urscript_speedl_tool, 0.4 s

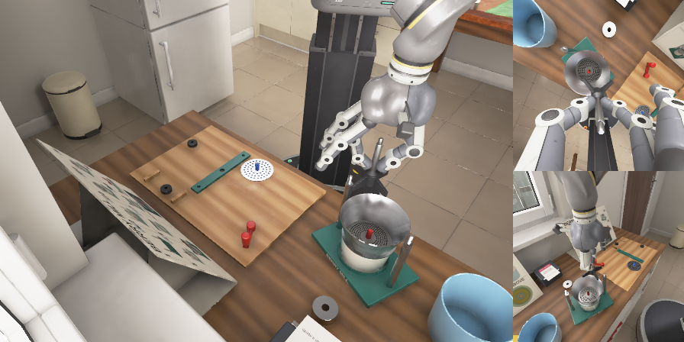R 217 445 511, -5 100 2, -97 -6 22, 6, tips 0 -17 175, 30 96 176, 0 13 178, -30 94 176. Base. Camera 1461, 0 68 74, 100 1 0

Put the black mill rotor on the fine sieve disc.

speedl(in_tool([0.043, -0.066, 0.036, 0.00, 0.00, 0.01]), a=5)
rq_move(255)
set_thumb([0.000, 0.000, 0.000])
set_index([0.000, 0.000, 0.000])
set_middle([0.000, 0.000, 0.000])
set_ring([0.000, 0.000, 0.000])
set_base([0.000, 0.000, 0.000])
